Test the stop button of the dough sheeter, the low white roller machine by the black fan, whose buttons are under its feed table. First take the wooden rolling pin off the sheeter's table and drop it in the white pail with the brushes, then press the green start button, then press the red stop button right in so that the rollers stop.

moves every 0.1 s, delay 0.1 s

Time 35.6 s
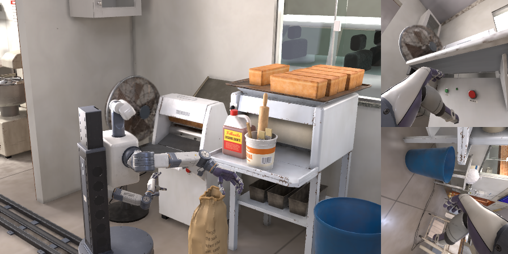C516 R548735764526560424591510539075t515502624i521592626m504592626r488592621l472593608e443689750 L454810971566514574535581454096t515512623i521395624m504394625r488393621l472395602e353801935

hold
hold
hold
hold
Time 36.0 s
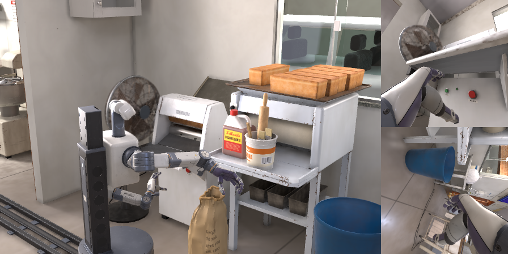C516 R548735764526560424591510539075t515502624i521592626m504592626r488592621l472593608e443689750 L454810971566514574535581454096t515512623i521395624m504394625r488393621l472395602e353801935

done
